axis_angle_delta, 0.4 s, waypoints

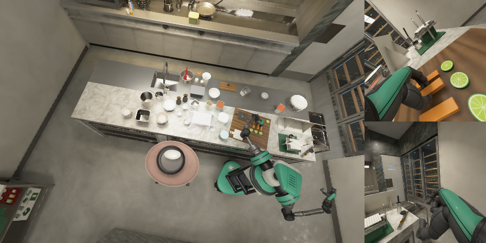R 458 -355 320, 51 66 -55, 84 -25 48, 27, tips 17 18 107, 16 76 108, 6 44 74, -10 40 66, -22 39 60. L 458 513 41, 12 -13 -98, -66 73 -18, 20, tips 16 -29 124, 23 -64 125, 7 -64 125, -10 -41 58, -21 -40 52. Base. Camera -879 414 1925, 22 31 -93, 88 -47 5

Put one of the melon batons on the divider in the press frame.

right position: -0.1 0.0 0.0; gripper: 2.7; thumb: 0.1 0.0 0.0; index: 0.0 0.0 0.0; middle: 0.0 0.0 0.0; ring: 0.0 0.0 0.0; little: 0.0 0.0 0.0
left position: 1.9 -3.4 8.3; rotation: 0.04 0.00 1.00 0.7; gripper: 0.5; thumb: 0.1 -1.2 -0.4; index: -0.1 0.6 -0.2; middle: 0.0 0.6 -0.3; ring: -0.1 -0.1 0.0; little: 0.0 -0.1 -0.1
base: 0.0 0.0 0.0
